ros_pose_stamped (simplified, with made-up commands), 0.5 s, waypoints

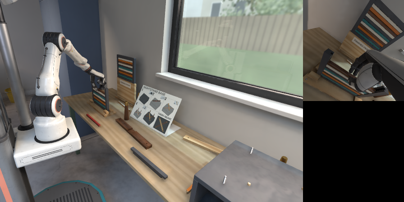R 479 537 962, 3 0 -100, 99 14 3, 14, tips 21 50 175, 33 85 177, 9 85 177, -14 61 80, -31 59 72. Base. Camera 71 -948 1461, 52 77 -38, 84 -54 5
pose: {position: {x: 0.4788, y: 0.5375, z: 0.9618}, orientation: {x: 0.656, y: 0.754, z: 0.012, w: 0.011}}
gripper: {position: 0.0142}
thumb: {thumb_x: 0.0214, thumb_y: 0.0496, thumb_z: 0.1752}
index: {index_x: 0.0332, index_y: 0.0848, index_z: 0.1773}
middle: {middle_x: 0.0091, middle_y: 0.0854, middle_z: 0.1771}
ring: {ring_x: -0.0142, ring_y: 0.0610, ring_z: 0.0797}
little: {little_x: -0.0311, little_y: 0.0593, little_z: 0.0720}
base: {forward: 0.0000, left: 0.0000, turn_left: 0.000}

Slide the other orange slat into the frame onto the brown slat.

pose: {position: {x: 0.4874, y: 0.5049, z: 1.0246}, orientation: {x: 0.656, y: 0.754, z: 0.013, w: 0.011}}
gripper: {position: 0.0249}
thumb: {thumb_x: 0.0214, thumb_y: 0.0439, thumb_z: 0.1762}
index: {index_x: 0.0332, index_y: 0.0890, index_z: 0.1777}
middle: {middle_x: 0.0091, middle_y: 0.0903, middle_z: 0.1781}
ring: {ring_x: -0.0140, ring_y: 0.0564, ring_z: 0.0905}
little: {little_x: -0.0295, little_y: 0.0544, little_z: 0.0812}
base: {forward: 0.0001, left: 0.0001, turn_left: 0.000}
